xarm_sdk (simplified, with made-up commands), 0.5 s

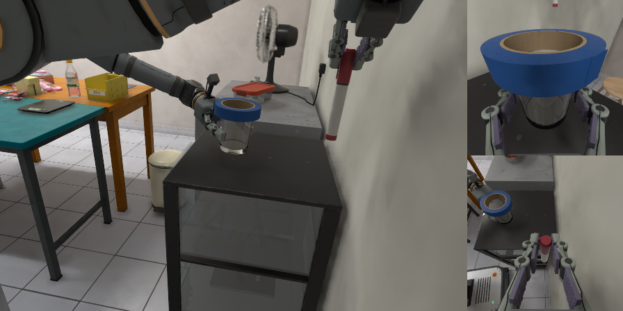R 631 36 297, 14 77 -62, 98 -17 0, 18. L 481 290 81, 60 -77 -22, -79 -62 1, 74. Camera 479 -399 329, 0 91 -41, 100 2 6
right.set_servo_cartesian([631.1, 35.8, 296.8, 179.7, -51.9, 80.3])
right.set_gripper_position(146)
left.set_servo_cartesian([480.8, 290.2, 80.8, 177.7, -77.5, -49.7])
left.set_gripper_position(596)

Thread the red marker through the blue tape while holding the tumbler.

right.set_servo_cartesian([630.7, 35.8, 296.9, 179.7, -51.9, 80.3])
right.set_gripper_position(4)
left.set_servo_cartesian([525.1, 219.2, 87.3, 178.0, -77.6, -50.1])
left.set_gripper_position(529)
